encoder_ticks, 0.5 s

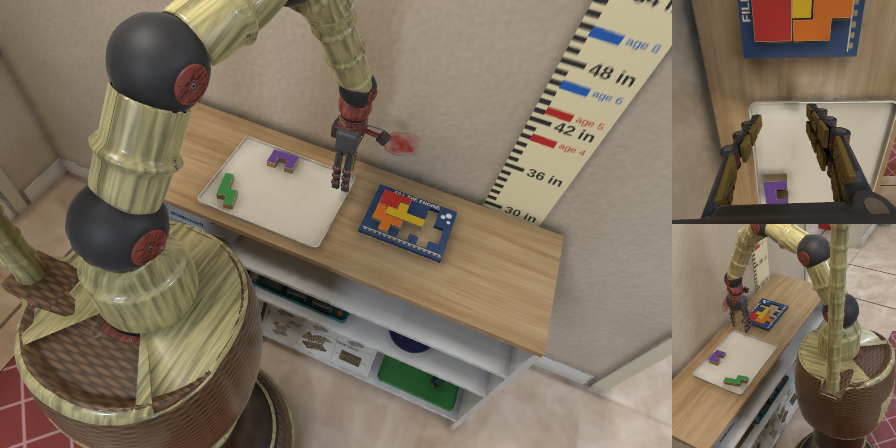R joints 12 32 35 83 0 29 -106, 625 -128 78, -1 -1 -100, -100 -6 1, 64. Torso joints 285. Base. Camera -177 -385 1010, 56 18 -81, 41 -91 8
2190,2409,2451,2988,2046,2380,845,64,285,0,0,2048

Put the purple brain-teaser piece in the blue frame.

2059,2407,2452,2989,2050,2381,966,64,285,0,0,2048
